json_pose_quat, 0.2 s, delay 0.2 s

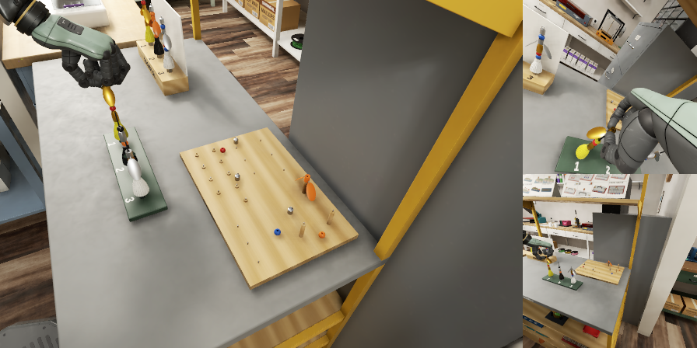R 572 140 169, 6 -3 -100, 86 -51 7, 0, tips 22 42 128, 25 67 130, 8 54 76, -13 52 67. Base. Camera 408 -553 570, 48 51 -72, 77 -64 6
{"arm": {"position": [0.572, 0.140, 0.169], "rotation": [0.028, 0.868, 0.495, 0.018], "gripper": 0.000, "thumb": [0.022, 0.042, 0.128], "index": [0.025, 0.067, 0.130], "middle": [0.008, 0.054, 0.076], "ring": [-0.013, 0.052, 0.067]}, "base": [0.000, 0.000, 0.000]}

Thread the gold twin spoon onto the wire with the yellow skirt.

{"arm": {"position": [0.572, 0.140, 0.151], "rotation": [0.028, 0.868, 0.496, 0.018], "thumb": [0.024, 0.047, 0.126], "index": [0.026, 0.062, 0.128], "middle": [0.008, 0.053, 0.077], "ring": [-0.013, 0.051, 0.068]}}
